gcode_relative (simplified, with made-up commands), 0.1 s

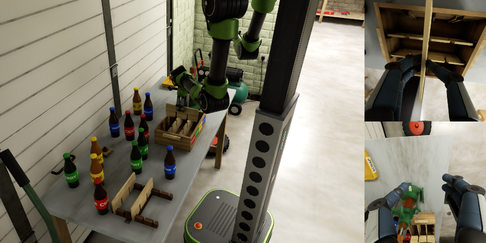R 446 -580 243, 0 0 -100, -97 -24 0, 68, tips 0 -43 145, 12 42 147, -12 42 147. L 386 -27 173, -2 9 -100, 20 -98 -9, 0, tips 0 7 144, 12 -10 146, -12 -10 146. Base. Camera -341 1167 1040, 43 -71 -56, -85 -53 2

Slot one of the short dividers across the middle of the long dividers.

T1 G91 G1 X0.0 Y0.0 Z0.0 A0.0 B0.0 C0.0 S68.0
T2 G91 G1 X0.6 Y-0.9 Z-8.5
